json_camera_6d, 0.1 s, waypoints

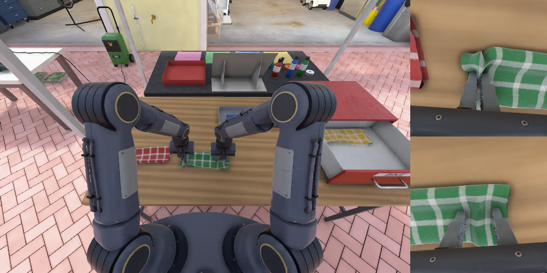R 83 118 771, 2 62 78, 100 3 -4, 36. L -108 110 777, -2 62 79, 100 4 -1, 5. Base. Head 0 52. Camera 693, 0 -62 -78
{"right": {"position": [0.083, 0.118, 0.771], "rotation": [0.046, -0.782, 0.622, 0.999, 0.027, -0.040], "gripper": 0.036}, "left": {"position": [-0.108, 0.110, 0.777], "rotation": [0.042, -0.785, 0.618, 0.999, 0.042, -0.014], "gripper": 0.005}, "base": [0.000, 0.000, 0.000], "head": [-0.001, 0.900]}

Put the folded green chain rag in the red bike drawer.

{"right": {"position": [0.082, 0.122, 0.775], "rotation": [0.045, -0.779, 0.626, 0.999, 0.034, -0.030], "gripper": 0.031}, "left": {"position": [-0.108, 0.112, 0.780], "rotation": [0.043, -0.785, 0.618, 0.999, 0.043, -0.015], "gripper": 0.000}, "base": [0.000, 0.000, 0.000], "head": [0.005, 0.898]}
